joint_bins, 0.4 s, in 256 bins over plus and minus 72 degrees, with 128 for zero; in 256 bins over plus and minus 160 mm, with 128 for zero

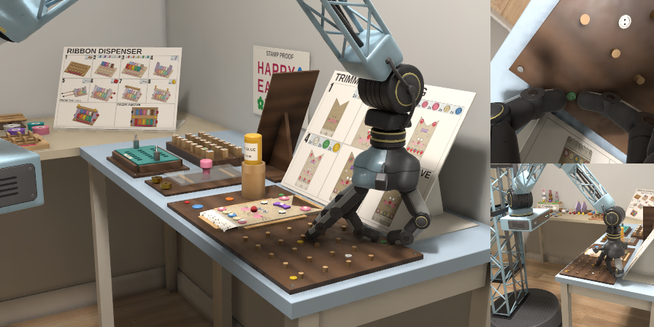R joints 46 50 23 93 -26 42 -129, 684 -370 3, 1 0 -100, -47 88 -1, 12, tips 0 -19 157, 30 122 159, 0 16 159, -30 124 157. Torso joints 476. Base. Camera -202 -1001 426, 64 72 -26, 75 -66 0

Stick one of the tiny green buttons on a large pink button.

128 128 128 128 128 128 128 5 128 132 128 128 128 129 128 124 128 128 128 128 128 128 128 128
